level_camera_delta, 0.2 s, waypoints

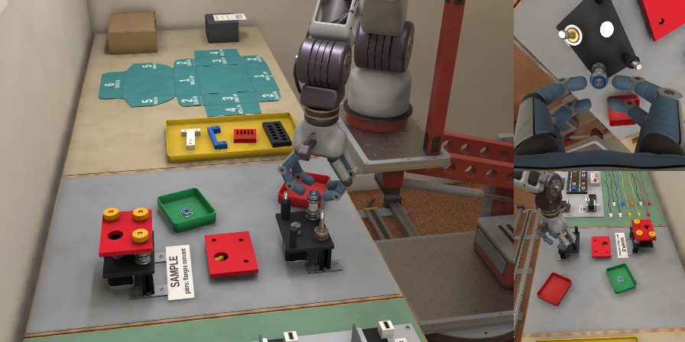R 111 602 974, 0 100 1, -92 0 40, 32, tips 18 -23 131, 18 25 131, -18 20 130, -18 -20 130. Camera 1502, 0 50 87, 100 0 0

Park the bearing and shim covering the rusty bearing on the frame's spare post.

R500500500500500500495t500502500i500498500m500501500r500499500
